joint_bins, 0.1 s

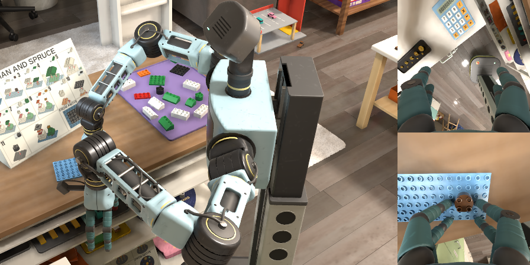R joints 94 36 -118 94 -88 66 37, 477 -166 25, -3 -2 -100, -94 -34 3, 41, tips 19 -29 131, 19 29 131, -19 29 131, -19 -29 131. L joints 150 77 -128 121 111 -102 131, 369 324 286, 0 0 -100, 0 -100 0, 112, tips 19 66 131, 19 -66 131, -19 -66 131, -19 66 131. Torso joints 645. Base. Camera 178 1147 1231, -2 -78 -63, -100 0 3

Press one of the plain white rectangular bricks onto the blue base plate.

133 133 130 134 131 132 125 105 128 128 128 128 128 128 128 128 128 128 128 128 128 128 128 128 128 128 128 255 128 128 128 128 128 128 128 128 128 128 128 128 128 128 128 128
